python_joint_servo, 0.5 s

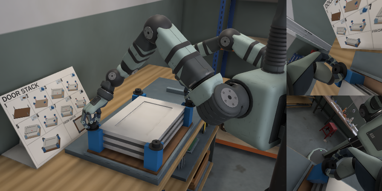R joints 115 -14 7 61 -73 -90 -107, 442 -50 153, 1 0 -100, -96 -28 -1, 25, tips 13 21 104, 20 57 105, 5 59 104, -8 34 52. L joints 134 11 -1 97 47 -21 59, 489 424 152, 0 0 -100, 3 -100 0, 25, tips 13 -20 104, 20 -57 105, 5 -58 104, -8 -34 51. Torso joints 703. Base. Camera -424 838 716, 74 -53 -41, -57 -82 3
right.servo_j([2.014, -0.252, 0.117, 1.058, -1.276, -1.578, -1.866])
right.gripper.move(0.025)
right.move_thumb(0.013, 0.021, 0.104)
right.move_index(0.020, 0.057, 0.105)
right.move_middle(0.005, 0.059, 0.104)
right.move_ring(-0.008, 0.034, 0.052)
left.servo_j([2.341, 0.192, -0.019, 1.701, 0.828, -0.366, 1.024])
left.gripper.move(0.025)
left.move_thumb(0.013, -0.020, 0.104)
left.move_index(0.020, -0.057, 0.105)
left.move_middle(0.005, -0.058, 0.104)
left.move_ring(-0.008, -0.034, 0.051)
torso.move(0.703)
base.move(0.000, 0.000, 0.000)

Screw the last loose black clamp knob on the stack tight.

right.servo_j([2.051, -0.163, 0.057, 1.194, -1.147, -1.240, -1.625])
right.gripper.move(0.007)
right.move_thumb(0.015, 0.043, 0.097)
right.move_index(0.018, 0.047, 0.103)
right.move_middle(0.005, 0.049, 0.102)
right.move_ring(-0.008, 0.034, 0.048)
left.servo_j([2.449, 0.300, -0.127, 1.904, 0.520, 0.041, 0.537])
left.gripper.move(0.009)
left.move_thumb(0.015, -0.046, 0.095)
left.move_index(0.018, -0.046, 0.102)
left.move_middle(0.005, -0.048, 0.101)
left.move_ring(-0.008, -0.035, 0.048)
torso.move(0.701)
